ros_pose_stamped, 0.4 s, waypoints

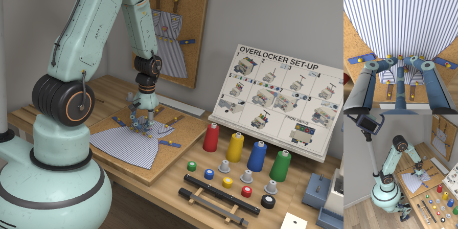R 318 -30 44, -1 0 -100, 47 88 0, 18, tips 0 -17 147, 15 8 147, -15 8 147. Base. Camera -525 -574 668, 78 40 -49, 50 -86 9
pose: {position: {x: 0.3176, y: -0.0300, z: 0.0443}, orientation: {x: -0.244, y: -0.970, z: 0.001, w: 0.003}}
gripper: {position: 0.0177}
thumb: {thumb_x: 0.0000, thumb_y: -0.0171, thumb_z: 0.1468}
index: {index_x: 0.0146, index_y: 0.0081, index_z: 0.1471}
middle: {middle_x: -0.0147, middle_y: 0.0083, middle_z: 0.1467}
base: {forward: 0.0000, left: 0.0000, turn_left: 0.000}

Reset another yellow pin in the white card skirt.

pose: {position: {x: 0.3159, y: -0.0313, z: 0.0186}, orientation: {x: -0.245, y: -0.970, z: 0.001, w: 0.003}}
gripper: {position: 0.0173}
thumb: {thumb_x: 0.0000, thumb_y: -0.0160, thumb_z: 0.1468}
index: {index_x: 0.0148, index_y: 0.0081, index_z: 0.1470}
middle: {middle_x: -0.0142, middle_y: 0.0084, middle_z: 0.1466}
base: {forward: 0.0001, left: 0.0000, turn_left: 0.000}
